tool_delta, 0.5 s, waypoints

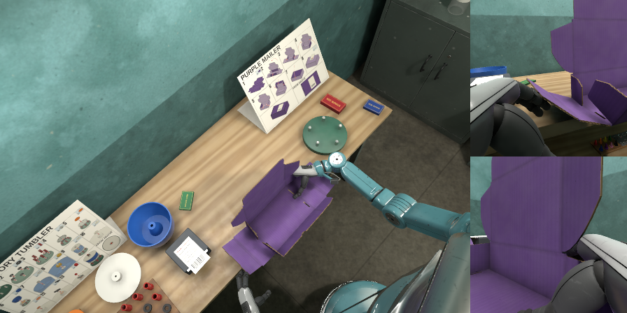R 63 1239 471, -58 58 -58, -81 -44 38, 68, tips 24 7 124, 21 92 126, 4 89 126. L -63 1227 130, 32 70 64, 68 31 -67, 89, tips 15 6 125, 21 -98 125, 4 -99 125. Base. Camera 2067, -10 89 45, 99 11 0

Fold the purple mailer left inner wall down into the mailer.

R496496505500499500503t492497500i500499500m500500500 L533483501515491492501t500499500i500500500m500500500 B500500500
